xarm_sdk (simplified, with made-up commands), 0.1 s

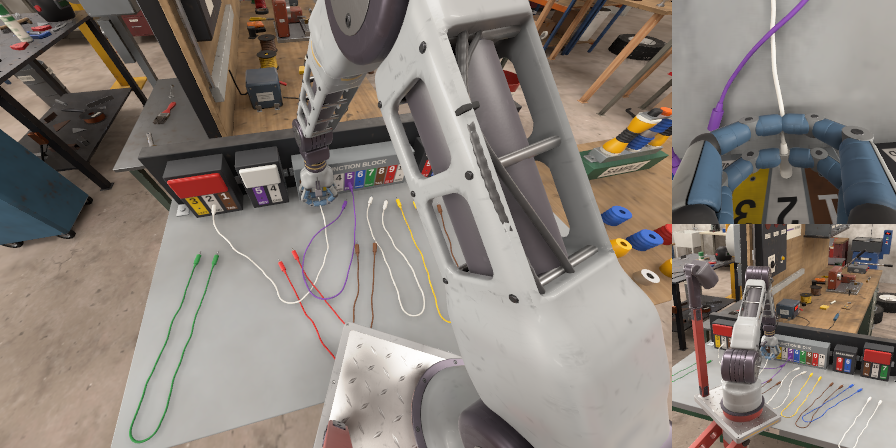R 691 396 33, 1 0 -100, -42 91 -1, 0, tips 18 -7 130, 18 4 130, -18 11 129, -18 -10 129. Base. Head 16 55. Camera 242 210 594, 55 16 -82, 28 -96 0
arm.set_servo_cartesian([690.6, 396.4, 33.3, -179.6, 0.7, -155.2])
arm.set_gripper_position(0)
arm.move_thumb(18.2, -7.0, 129.6)
arm.move_index(18.4, 4.5, 129.8)
arm.move_middle(-18.4, 10.8, 128.6)
arm.move_ring(-18.4, -10.2, 128.8)
base.move(0.0, 0.0, 0.0)
head.move(16.2, 55.1)

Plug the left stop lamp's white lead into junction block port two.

arm.set_servo_cartesian([700.1, 401.6, 35.3, -179.7, 1.0, -155.2])
arm.move_thumb(18.2, 11.0, 115.6)
arm.move_index(18.4, -21.8, 107.5)
arm.move_middle(-18.4, -14.4, 109.7)
arm.move_ring(-18.4, 15.2, 109.7)
base.move(0.2, 0.1, 0.0)
